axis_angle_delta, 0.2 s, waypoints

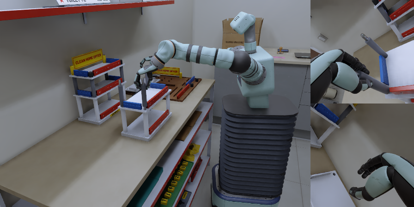R 741 -163 1052, 40 8 -91, 90 18 41, 32, tips 12 17 104, 18 62 105, 3 62 106. L 592 499 1153, 11 3 -99, -96 -25 -12, 13, tips 13 -26 104, 18 -49 105, 4 -54 105. Base. Camera 346 1457 1507, 18 -90 -40, -98 -18 -5

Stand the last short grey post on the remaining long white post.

right position: 0.0 0.0 0.0; gripper: 3.2; thumb: 0.0 -0.1 0.0; index: 0.0 0.0 0.0; middle: 0.0 0.0 0.0
left position: 0.0 -0.1 -0.5; rotation: -0.85 -0.45 -0.28 0.1; gripper: 0.0; thumb: 0.1 -1.4 -0.5; index: -0.1 0.7 -0.2; middle: 0.0 0.7 -0.3
base: 0.0 0.0 0.0
